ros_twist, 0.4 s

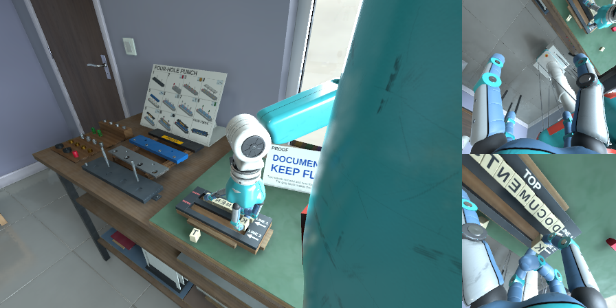R 262 -382 76, -1 0 -100, -100 2 1, 73, tips 0 -104 100, 16 0 124, 0 -17 79, -16 0 125. L 348 -67 477, 0 0 -100, 0 -100 0, 126, tips 0 73 123, 73 0 123, 0 -73 123, -73 0 123. Base. Head -60 32. Camera 121 -78 465, 42 -73 -53, -87 -50 0

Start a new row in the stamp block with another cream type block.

right_twist: {linear: {x: -0.002, y: 0.012, z: -0.028}, angular: {x: 0.00, y: 0.00, z: 0.00}}
right_gripper: {position: 0.073}
right_thumb: {thumb_x: 0.000, thumb_y: 0.000, thumb_z: 0.000}
right_index: {index_x: 0.000, index_y: 0.000, index_z: 0.000}
right_middle: {middle_x: 0.000, middle_y: 0.000, middle_z: 0.000}
right_ring: {ring_x: 0.000, ring_y: 0.000, ring_z: 0.000}
left_twist: {linear: {x: 0.000, y: 0.000, z: 0.000}, angular: {x: 0.00, y: 0.00, z: 0.00}}
left_gripper: {position: 0.126}
left_thumb: {thumb_x: 0.000, thumb_y: 0.000, thumb_z: 0.000}
left_index: {index_x: 0.000, index_y: 0.000, index_z: 0.000}
left_middle: {middle_x: 0.000, middle_y: 0.000, middle_z: 0.000}
left_ring: {ring_x: 0.000, ring_y: 0.000, ring_z: 0.000}
cmd_vel: {linear: {x: 0.000, y: 0.000}, angular: {z: 0.000}}
head: {pan: 0.00, tilt: 0.00}
